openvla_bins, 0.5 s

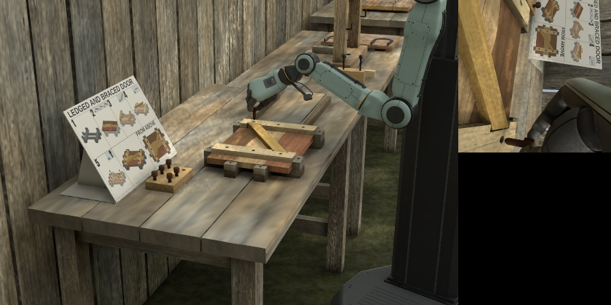R 91 -160 2495, -27 43 86, -91 17 -37, 3, tips 22 40 149, 21 71 150, 8 54 76, -13 52 67. Base. Camera 870, -1 -93 -36

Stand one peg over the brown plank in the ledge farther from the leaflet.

127 134 130 126 126 134 0 128 128 128 128 128 128 128 128 128 128 128 128 128 128 128
